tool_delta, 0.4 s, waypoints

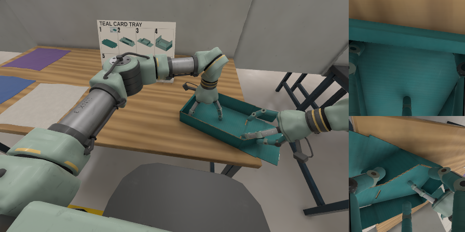R 271 395 277, -55 77 34, -65 -64 40, 80, tips 0 -48 147, 41 24 147, -41 24 147. L 126 459 428, 0 100 0, -9 0 100, 142, tips 0 82 147, 71 -41 146, -71 -41 147. Base. Head 10 48. Camera 1274, 0 75 66, 100 0 0

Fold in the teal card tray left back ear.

R480527523500500500501t500500500i500500500m500500500 L502499510500500498491t500497501i494500502m506502502
